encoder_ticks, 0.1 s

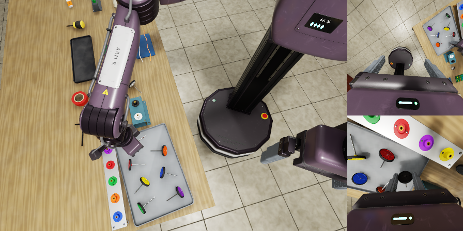R joints 85 54 -105 64 -75 7 125, 520 -438 48, -6 3 -100, -42 -91 0, 39. L joints 137 -9 -122 67 -74 57 160, 511 -52 375, 0 0 -100, 0 -100 0, 110. Torso joints 744. Camera 618 -242 703, -36 -14 -92, -34 94 -1
3012,2665,857,2775,1199,2132,3475,39,3602,1946,655,2808,1201,2698,3868,110,744

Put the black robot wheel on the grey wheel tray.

3012,2663,857,2774,1197,2130,3479,29,3602,1946,654,2807,1202,2699,3867,110,744
